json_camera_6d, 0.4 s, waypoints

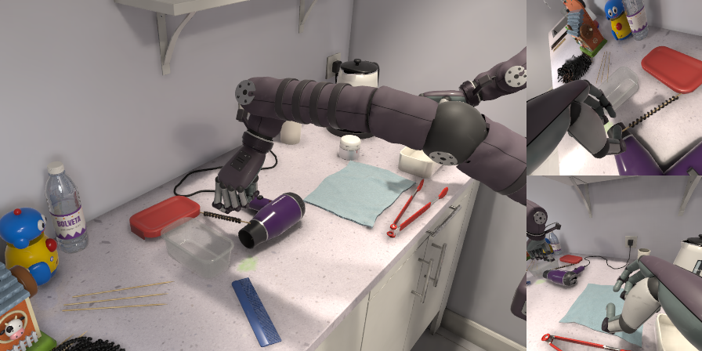R 374 -98 1180, -52 85 4, -74 -48 46, 11, tips 16 22 121, 16 62 123, 7 35 79, -9 32 70, -23 32 62. L -50 70 1050, 9 79 61, 76 -45 47, 5, tips 16 -26 122, 17 -58 123, 7 -35 80, -9 -32 71, -22 -32 63. Camera 689, 0 -86 -51
{"right": {"position": [0.374, -0.098, 1.180], "rotation": [-0.415, -0.212, -0.885, -0.743, -0.482, 0.464], "gripper": 0.011, "thumb": [0.016, 0.022, 0.121], "index": [0.016, 0.062, 0.123], "middle": [0.007, 0.035, 0.079], "ring": [-0.009, 0.032, 0.070], "little": [-0.023, 0.032, 0.062]}, "left": {"position": [-0.050, 0.070, 1.050], "rotation": [-0.648, -0.418, 0.637, 0.756, -0.453, 0.473], "gripper": 0.005, "thumb": [0.016, -0.026, 0.122], "index": [0.017, -0.058, 0.123], "middle": [0.007, -0.035, 0.080], "ring": [-0.009, -0.032, 0.071], "little": [-0.022, -0.032, 0.063]}}

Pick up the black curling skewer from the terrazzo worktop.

{"right": {"position": [0.373, -0.098, 1.180], "rotation": [-0.415, -0.213, -0.885, -0.743, -0.481, 0.465], "gripper": 0.012, "thumb": [0.016, 0.022, 0.121], "index": [0.016, 0.062, 0.123], "middle": [0.007, 0.035, 0.080], "ring": [-0.009, 0.032, 0.070], "little": [-0.023, 0.032, 0.063]}, "left": {"position": [-0.050, 0.089, 1.062], "rotation": [-0.716, -0.310, 0.626, 0.675, -0.539, 0.505], "gripper": 0.005, "thumb": [0.016, -0.027, 0.121], "index": [0.017, -0.058, 0.123], "middle": [0.007, -0.035, 0.080], "ring": [-0.009, -0.032, 0.071], "little": [-0.022, -0.032, 0.063]}}
